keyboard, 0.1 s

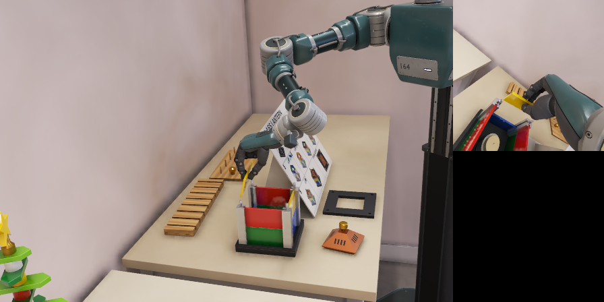R 10 513 1143, -28 95 15, -92 -31 25, 1, tips 16 38 125, 24 54 126, 6 55 125, -10 43 56, -22 41 51. Base. Camera 714, -3 36 93, 100 9 0

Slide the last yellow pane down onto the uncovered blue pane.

> d1 f1 e1 x1
